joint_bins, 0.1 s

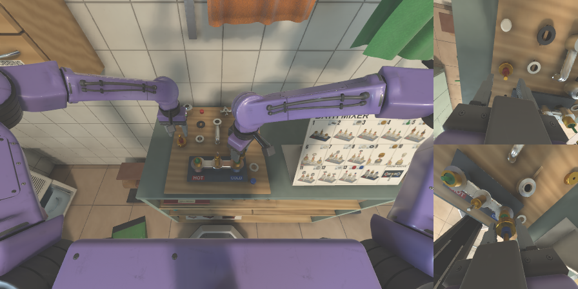R joints 123 31 59 119 -48 -79 49, 398 -79 142, 1 0 -100, 76 -65 1, 42. L joints 122 28 43 97 -42 -70 68, 519 158 100, 0 0 -100, 0 -100 0, 52. Torso joints 687. Base. Head 0 57. Camera 120 0 629, 54 0 -84, 0 -100 0

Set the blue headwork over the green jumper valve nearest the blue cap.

128 128 128 128 128 128 128 75 128 128 128 128 128 128 128 140 128 128 128 128 128 128
